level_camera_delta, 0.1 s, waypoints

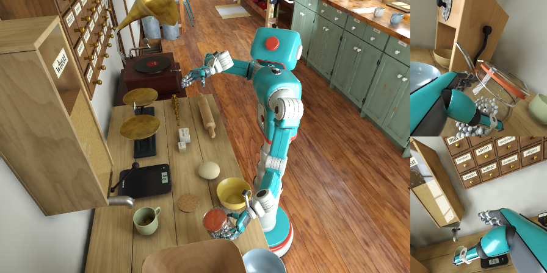R -66 463 842, -26 27 -93, -96 -2 27, 63, tips 10 -8 81, 14 69 82, 3 70 83, -8 70 80, -19 69 68. L 17 779 483, -95 29 10, 11 0 99, 63, tips 8 9 81, 13 -72 80, 2 -73 81, -8 -72 79, -19 -68 67. Camera 890, -3 64 77, 100 5 0

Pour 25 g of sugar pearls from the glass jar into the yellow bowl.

R500500500500500500500 L500499500500500499494t502462498i499525503m502515502r502509502l500503502
